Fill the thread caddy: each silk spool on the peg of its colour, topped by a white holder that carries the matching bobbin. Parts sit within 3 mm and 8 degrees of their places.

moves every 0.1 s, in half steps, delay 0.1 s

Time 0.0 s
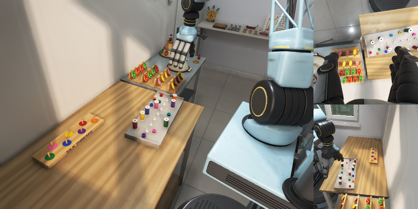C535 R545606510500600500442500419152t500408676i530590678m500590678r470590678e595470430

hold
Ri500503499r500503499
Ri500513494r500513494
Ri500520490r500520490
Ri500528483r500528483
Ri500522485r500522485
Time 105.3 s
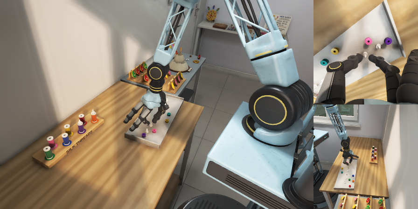C535 R504665444494600496415493447016t500479675i530623659m500518678r470624657e546487436

R500508500
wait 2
R500500500
hold
Ri500502498m500498500
Rt500504500m500495500
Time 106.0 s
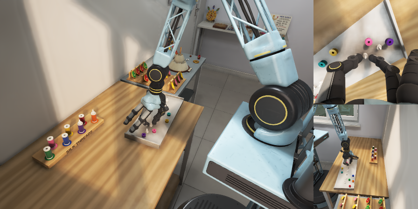C535 R504666444493600496416493447016t500479675i530623659m500518678r470624657e545488436

hold
Rm500495500
Rt500504500m500495500
Rt500504501m500495500
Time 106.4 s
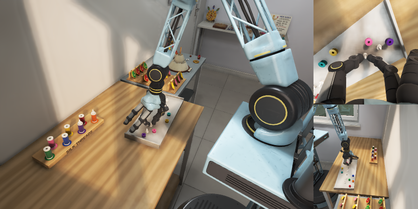C535 R504666444493600496416493447006t500483675i530622660m500512678r470624657e545488436

Rm500495500
Rt500499500m500499499
Rt500503498i500502498m500493497r500498502
Rt500507496i500498502m500488494r500495504
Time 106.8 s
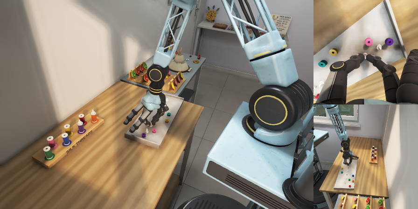C535 R504666444493600497415493447003t500484676i530622660m500510678r470624657e545488436

R500498500t500509496i500494505m500486494r500493506
R500488500i500491507r500492506
R500472500i500491506r500492506
R498446499i500494504r500492506
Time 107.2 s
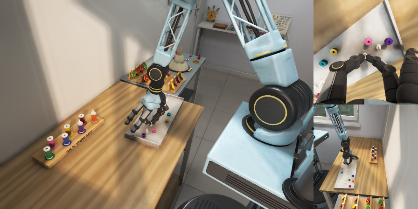C535 R504663444493600497415493447000t500485675i530611668m500509677r470615664e547486435

R493424496i500498501r500492505
R475420490r500492505
R454430483i500503498r500492505
R429456474499500498500r500492505
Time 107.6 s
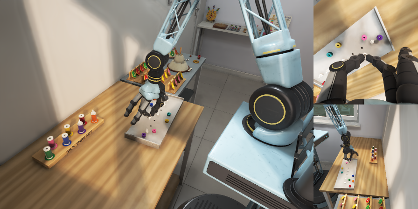C535 R498647442493600497416493447000t500485675i530604673m500509677r470606670e556477428

R412478466r500492504
R401494462r500491504
R398500461
R398502459
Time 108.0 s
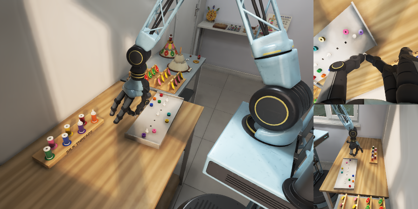C535 R478645434494600497415494447000t500485675i530604673m500509677r470596675e545480423

R396500460
R398500461
R398500461
R398500461
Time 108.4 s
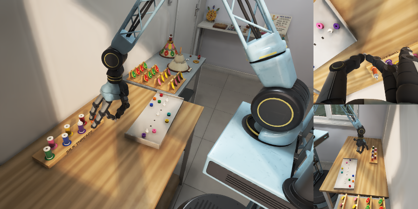C535 R456645426495600497415494447000t500485675i530604673m500509677r470595676e533486420

R398500459
R398500459
R398500461
R398500461
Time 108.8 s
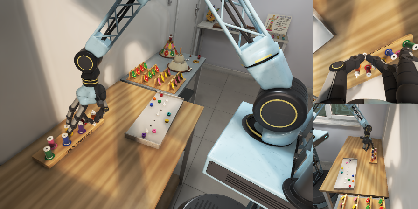C535 R434645417495600497415494447000t500485675i530605673m500509677r470595676e520494416

R401502462498498501500
R408508465
R421514469501500502500
R444516478
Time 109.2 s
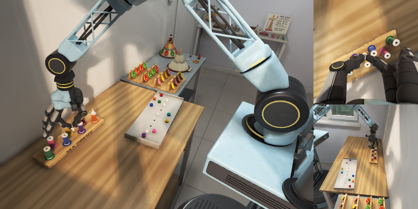C535 R415646409495600496416494447000t500485675i530605672m500509677r470595676e508504412

R468514488
R487508497
R496502499
hold
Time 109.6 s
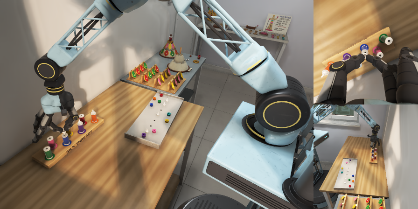C535 R410648407495600497416494447000t500485675i530605672m500509677r470595676e505508411

hold
hold
R502502501501500504500
R502504499502500508500
R502508499
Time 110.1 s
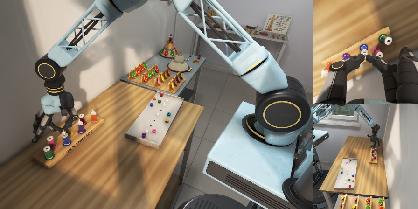C535 R410649408493600497416492447000t500485675i530605672m500509677r470595676e505507411

R501510498
R500512500
R500510500
R500510500
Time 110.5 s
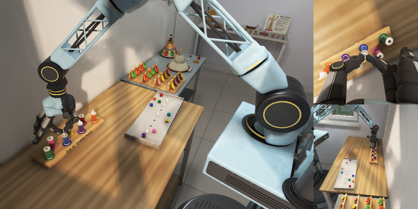C535 R410651407491600498416491447000t500485675i530605672m500509677r470595676e505507411

R500512500
hold
hold
R500500500
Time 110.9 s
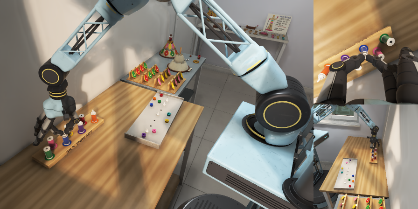C535 R410652407491600498416491447000t500485675i530605672m500509677r470595676e504508411

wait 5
Rt500505498i500502499m500493497
Rt500501500i500501500m500499500
Rt500499500m500501500
hold
Rt500499500m500500499
Rt500498500m500501500
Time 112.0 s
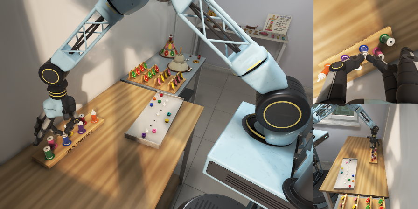C535 R410652407491600498416491447004t500484675i530604673m500511678r470595676e504508411

Rt500495500i500502499m500505500r500502499
Rt500493500i500508494m500508500r500514493
Ri500510493r500517491
Rt500498500i500515488m500504500r500520488
R500494500t500501500r500515490
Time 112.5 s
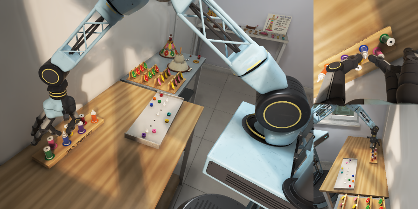C535 R410653407491600498416491447018t500478675i530614666m500518678r470611667e504508411

R500484500i500510492r500512491
R502474499i500506495r500508494
R504468501
R513472509
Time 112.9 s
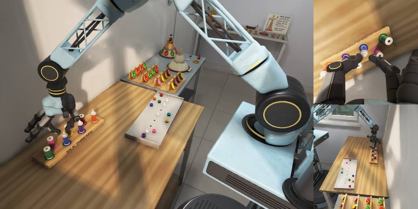C535 R411648407491600498416491447016t500479675i530623659m500518678r470624658e506506410

R530484519i500503497r500501499
R551496530
R569498540
R583498548499500498500
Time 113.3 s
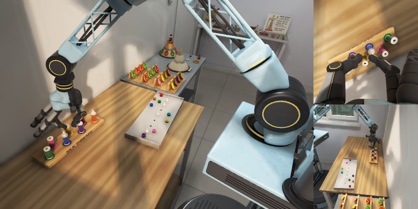C535 R420646413491600498416491447016t500479675i530622660m500518678r470624657e513500413

R589500553
R591502554i500504496
R591500552
R593498552
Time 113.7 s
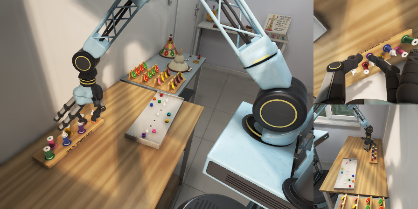C535 R440646424491600497416491446016t500479675i530622660m500518678r470625657e524492420

R593500552
R591500554
R591500554499500496500
R591498552
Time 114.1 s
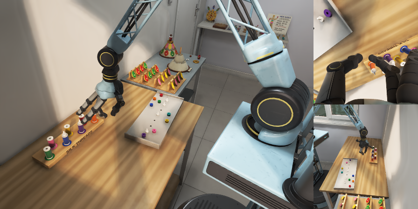C535 R459646436492600497416491446016t500479675i530622660m500518678r470625657e536486426

R591500552
R591500554
R591500554
R591500552
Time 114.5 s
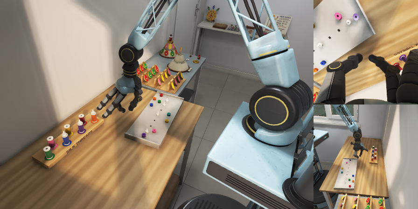C535 R479646447492600497416492446016t500479675i530622660m500518678r470625657e548482431

R593500552499500498500
R591506552
R591518554
R588536551
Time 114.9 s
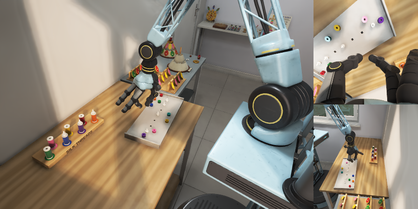C535 R498648458493600496416492446016t500479675i530622660m500518678r470625657e560481437

R578556545499502498500
R561562535
R542550524501500498500
R523530515
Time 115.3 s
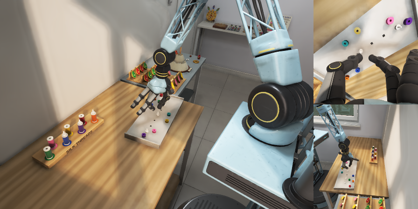C535 R512659466493600496416492447016t500479675i530622660m500518678r470625657e562486446

R509512504
hold
hold
hold
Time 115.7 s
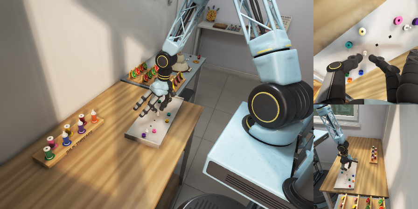C535 R513661467494600497416493447016t500479675i530622660m500518678r470625657e561487447

R500508500
R499516502
R499520502
R500518500
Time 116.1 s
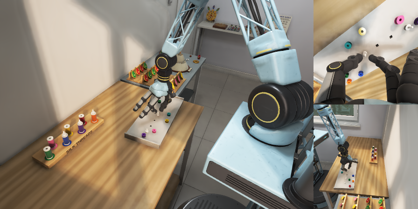C535 R513664467494600497416493447016t500479675i530622660m500518678r470625657e560489448

R502514499
R500510500
hold
hold
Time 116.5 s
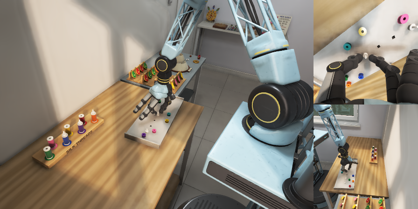C535 R513666467494600497416493447016t500479675i530622660m500518678r470625657e558490449

hold
Rt500502500i500503497m500497500
Rt500504500m500496500
Rm500496500
Rt500504500m500496500
Rt500504500m500496500
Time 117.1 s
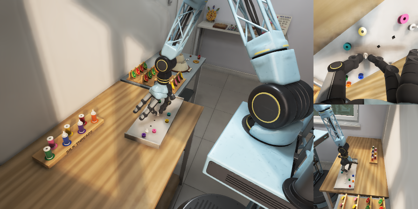C535 R513666467494600497416493447009t500482675i530621660m500515678r470625657e558490449

Rm500496500
Rt500503500m500496500
Rt500501500m500499500
Rt500502499i500503497m500495498r500499501
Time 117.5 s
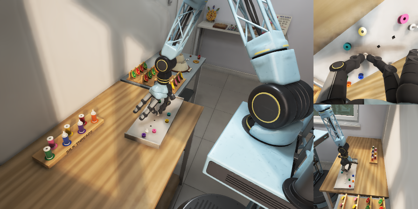C535 R513666467494600497416493447003t500485675i530621661m500512678r470625657e558490449

Rt500505498i500499500m500490496r500494505
Rt500508496i500495504m500486493r500493506
Ri500494505m500487494r500492506
R500492500t500509497i500495504r500492506
